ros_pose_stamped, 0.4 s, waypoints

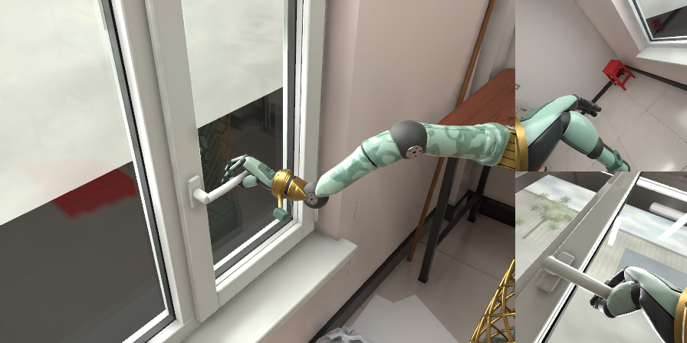R 440 -634 904, 42 -77 -49, -6 -56 83, 0, tips 10 39 103, 17 36 103, 3 39 101. L 360 -14 974, 0 0 -100, -100 0 0, 81, tips 13 10 103, 18 -89 104, 3 -89 105. Camera 975 -18 1474, -59 -57 -56, -68 73 -3
right_pose: {position: {x: 0.4403, y: -0.6338, z: 0.9036}, orientation: {x: 0.859, y: 0.076, z: 0.203, w: 0.463}}
right_gripper: {position: 0.0000}
right_thumb: {thumb_x: 0.0103, thumb_y: 0.0388, thumb_z: 0.1025}
right_index: {index_x: 0.0173, index_y: 0.0363, index_z: 0.1028}
right_middle: {middle_x: 0.0030, middle_y: 0.0390, middle_z: 0.1011}
left_pose: {position: {x: 0.3595, y: -0.0141, z: 0.9740}, orientation: {x: -0.707, y: 0.707, z: 0.001, w: 0.000}}
left_gripper: {position: 0.0806}
left_thumb: {thumb_x: 0.0127, thumb_y: 0.0103, thumb_z: 0.1033}
left_index: {index_x: 0.0178, index_y: -0.0890, index_z: 0.1043}
left_middle: {middle_x: 0.0035, middle_y: -0.0895, middle_z: 0.1053}

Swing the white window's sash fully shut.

right_pose: {position: {x: 0.4398, y: -0.6382, z: 0.9084}, orientation: {x: 0.842, y: 0.104, z: 0.180, w: 0.498}}
right_gripper: {position: 0.0126}
right_thumb: {thumb_x: 0.0113, thumb_y: 0.0188, thumb_z: 0.1065}
right_index: {index_x: 0.0203, index_y: 0.0643, index_z: 0.1088}
right_middle: {middle_x: 0.0010, middle_y: 0.0681, middle_z: 0.1081}
left_pose: {position: {x: 0.3600, y: -0.0140, z: 0.9740}, orientation: {x: -0.707, y: 0.707, z: 0.001, w: 0.000}}
